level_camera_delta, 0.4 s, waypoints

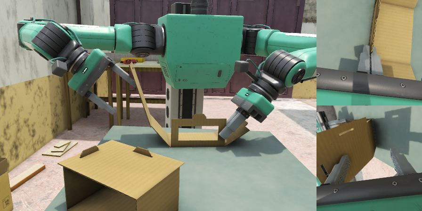R -92 133 622, 77 63 3, -63 77 -3, 79. L 167 217 589, -64 77 -5, -6 1 100, 1. Camera 254, 0 24 97, 100 -1 0

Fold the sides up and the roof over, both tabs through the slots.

R585522504500500493521 L500503500500500499499
